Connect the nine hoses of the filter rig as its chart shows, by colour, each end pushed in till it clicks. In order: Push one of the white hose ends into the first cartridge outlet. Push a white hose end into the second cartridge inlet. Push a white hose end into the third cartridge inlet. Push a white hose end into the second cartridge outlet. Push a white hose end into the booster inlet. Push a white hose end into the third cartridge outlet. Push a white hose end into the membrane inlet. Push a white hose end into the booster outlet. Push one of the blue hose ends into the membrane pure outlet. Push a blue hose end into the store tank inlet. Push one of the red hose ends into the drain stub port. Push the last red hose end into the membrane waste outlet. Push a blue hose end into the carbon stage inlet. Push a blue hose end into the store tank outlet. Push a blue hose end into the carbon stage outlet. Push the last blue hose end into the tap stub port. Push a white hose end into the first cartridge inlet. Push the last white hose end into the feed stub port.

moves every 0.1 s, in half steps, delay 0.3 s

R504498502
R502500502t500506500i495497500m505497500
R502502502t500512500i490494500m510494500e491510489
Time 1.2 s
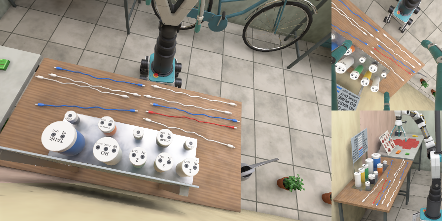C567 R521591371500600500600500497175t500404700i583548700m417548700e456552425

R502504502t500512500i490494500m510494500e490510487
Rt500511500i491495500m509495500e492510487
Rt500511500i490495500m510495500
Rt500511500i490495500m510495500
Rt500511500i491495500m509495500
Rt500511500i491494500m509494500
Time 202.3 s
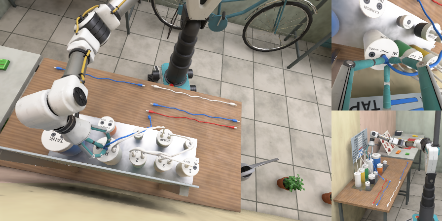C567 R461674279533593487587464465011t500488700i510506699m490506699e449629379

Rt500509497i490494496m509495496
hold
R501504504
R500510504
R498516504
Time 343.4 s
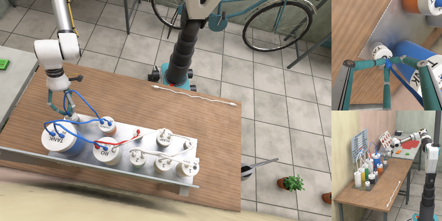C567 R411701323498590456490456411009t500491698i511506699m491506699e416605442

hold
R502502502
R501506504
R501510504
R501512504
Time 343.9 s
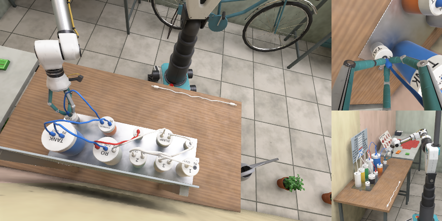C567 R411701323498590456490456411009t500491698i512506699m491505699e416605442

R501514504
R501514504
hold
hold
R502500502
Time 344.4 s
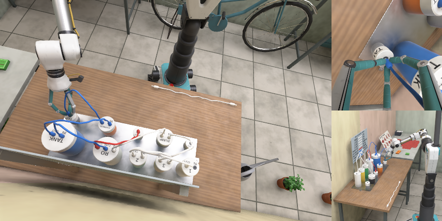C567 R411703323498590456490456411009t500492698i512506699m491506699e416605442

R502496500m520487491
Rt500508497i484491494m514491494
R502496500t500498499i495497498m503498498
Rt500491502i503502501m494502501
Rt500491502i504503501m493503501
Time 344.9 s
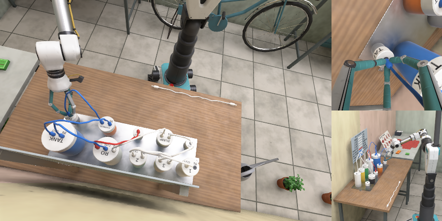C567 R411703323498590456490456411009t500492698i512506699m491506699e416605442

Rt500492502i504504501m493504501
Rt500497500i502502500m497502500
Rt500500499
R504494502t500501500m501500500
R502488498504496500500
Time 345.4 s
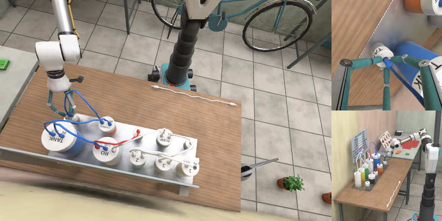C567 R411703323498590456490456411024t500482700i516509700m484509699e416605442

R503480494510492501500
R503474492514490504500
R505472493514490504500
R504478497510492503500
hold
hold
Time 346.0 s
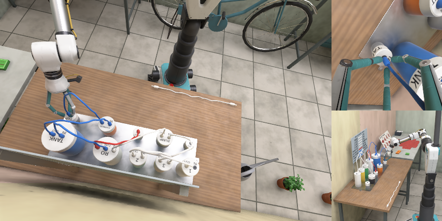C567 R411701322499592460493460409024t500482700i516509699m484509699e416605439

R502496502t500503500i498499500m502499500
Rt500506500i496498500m504497500
hold
Rt500501500i496497500m504497500
Ri496497500m504498500
